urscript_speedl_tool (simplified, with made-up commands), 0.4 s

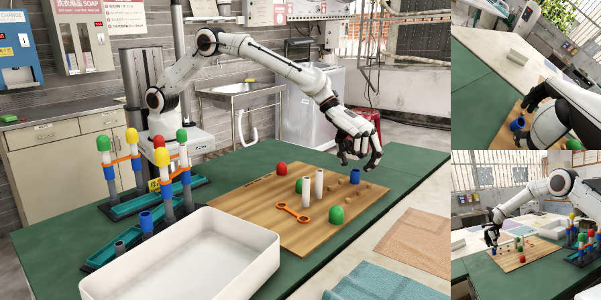R 401 419 969, 4 100 -4, 73 -6 -68, 54, tips 21 29 176, 34 104 178, 9 105 178, -14 57 94, -30 55 84. Base. Camera 1317, -2 34 94, 100 6 0

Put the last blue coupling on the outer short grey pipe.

speedl(in_tool([-0.002, 0.000, 0.004, 0.00, 0.00, 0.00]), a=5)
rq_move(153)
set_thumb([0.000, 0.000, 0.000])
set_index([0.000, 0.000, 0.000])
set_middle([0.000, 0.000, 0.000])
set_ring([0.000, 0.000, 0.000])
set_little([0.000, 0.000, 0.000])
set_base([0.000, 0.000, 0.000])
